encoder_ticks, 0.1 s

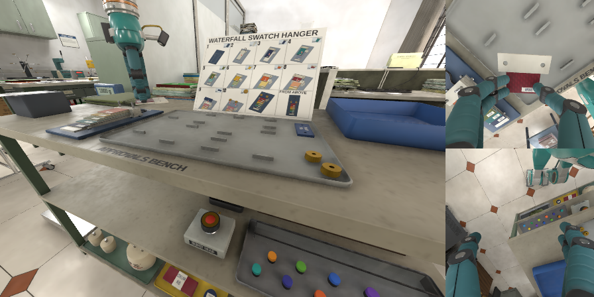R joints 116 94 -39 137 134 -107 -8, 286 -240 256, 0 -1 -100, 0 100 -1, 126, tips 0 -75 146, 12 74 147, -12 74 147. L joints 101 132 -83 128 -74 74 -93, 315 465 92, 0 -1 -100, -36 -93 1, 38, tips 0 31 145, 12 -25 146, -12 -25 146. Torso joints 367. Base. Camera 161 61 138, 66 60 -45, 67 -74 0
3369,3116,1606,3609,3574,830,1955,126,0,-75,146,12,74,147,-12,74,147,3195,3548,1104,3506,1203,2891,992,38,0,31,145,12,-25,146,-12,-25,146,367,0,0,2048

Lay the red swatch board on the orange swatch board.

3369,3115,1605,3609,3573,829,1956,126,0,-75,146,12,74,147,-12,74,147,3189,3585,1054,3407,1216,2884,1025,24,0,17,141,12,-15,143,-12,-15,143,367,0,0,2048
